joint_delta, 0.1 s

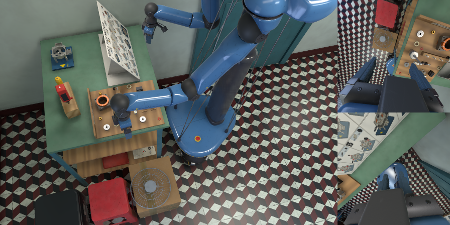R joints 24 -20 122 -1 -99 11, 304 -319 129, 5 -3 -100, -59 -81 0, 30. L joints 2 28 81 0 -109 -2, 595 232 218, 0 0 -100, 0 -100 0, 94. Torso joints 831. Base. Camera 623 763 1356, -19 -42 -89, -94 34 4

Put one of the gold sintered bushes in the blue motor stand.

R501499501500500499500 L500499502500499500500 B495490542
